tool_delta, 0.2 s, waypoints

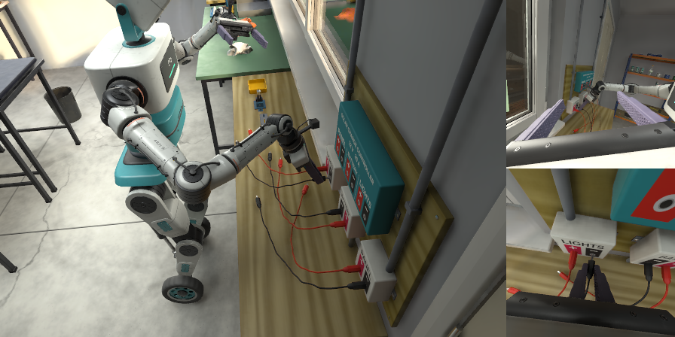R 155 788 787, 47 88 4, 7 0 -100, 16. L -56 491 1199, 39 7 -92, -87 -32 -39, 128. Base. Camera 948, -5 68 73, 100 7 0

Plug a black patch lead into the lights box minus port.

R508500503500500500484 L500500500
